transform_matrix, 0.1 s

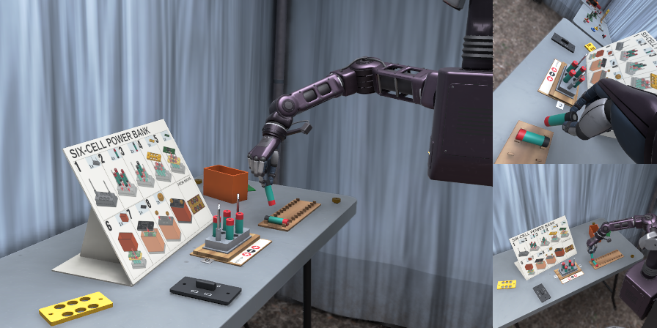R 514 -96 123, -7 -1 -100, 35 94 -3, 6, tips 13 26 105, 13 53 105, 5 37 58, -8 35 51, -18 34 47. Base. Camera 98 1244 505, 32 -92 -23, -94 -34 3
matrix: -0.935 0.348 -0.073 0.514 0.350 0.937 -0.008 -0.096 0.066 -0.033 -0.997 0.123; gripper: 0.006; thumb: 0.013 0.026 0.105; index: 0.013 0.053 0.105; middle: 0.005 0.037 0.058; ring: -0.008 0.035 0.051; little: -0.018 0.034 0.047
base: 0.000 0.000 0.000

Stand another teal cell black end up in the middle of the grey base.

matrix: -0.867 0.498 -0.018 0.527 0.498 0.866 -0.045 -0.058 -0.006 -0.048 -0.999 0.152; gripper: 0.000; thumb: 0.013 0.031 0.103; index: 0.014 0.048 0.104; middle: 0.005 0.037 0.059; ring: -0.008 0.034 0.052
